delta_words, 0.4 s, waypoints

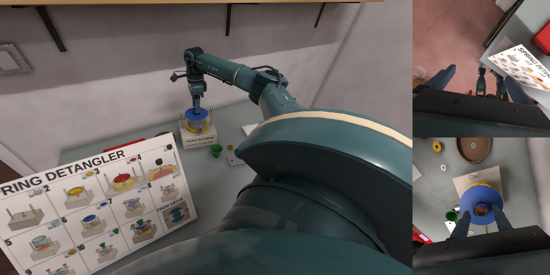R -46 366 622, -1 100 0, -23 0 97, 50. L -482 161 9, 0 100 0, 63 0 78, 110. Base. Head -51 41. Camera 551, 0 66 75, 100 0 0

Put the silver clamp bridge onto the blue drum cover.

R right 56 up 32 near 36 open 17 L right 0 B500500500 E501500
